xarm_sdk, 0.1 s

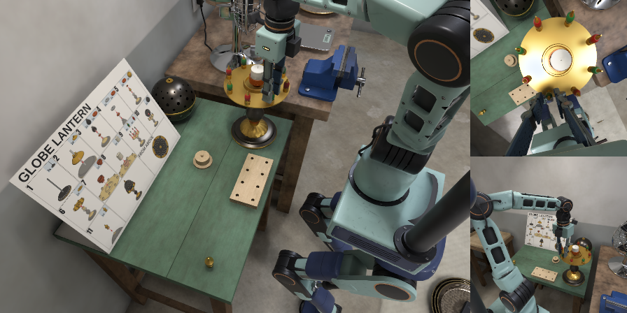R 361 -35 242, 0 0 -100, -12 -99 0, 28. Camera 136 575 799, 29 -54 -79, -88 -48 0
arm.set_servo_cartesian([361.0, -35.3, 242.3, -180.0, -0.1, -7.1])
arm.set_gripper_position(172)

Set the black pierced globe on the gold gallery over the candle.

arm.set_servo_cartesian([376.5, -36.2, 267.4, -179.9, -0.3, -7.2])
